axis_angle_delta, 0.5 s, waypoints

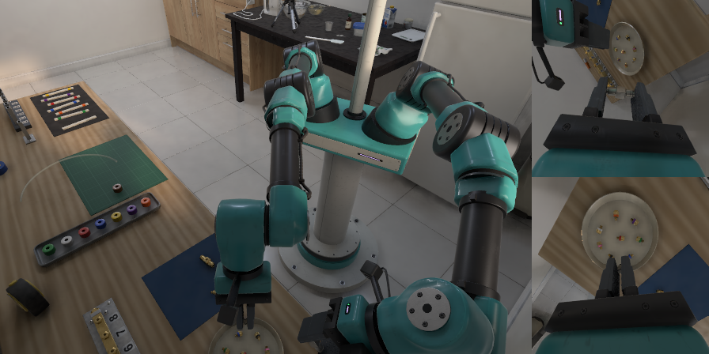R 880 84 70, 32 20 -93, 53 -85 0, 8. L 880 219 136, 22 -69 -69, 0 70 -71, 39. Camera 1097 255 651, -65 -38 -66, -50 87 0

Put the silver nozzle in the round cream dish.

right position: 0.0 0.2 -1.7; rotation: 0.11 -0.21 -0.97 4.1; gripper: 0.0
left position: 0.0 0.0 0.0; rotation: -0.85 0.46 0.25 0.1; gripper: 2.9
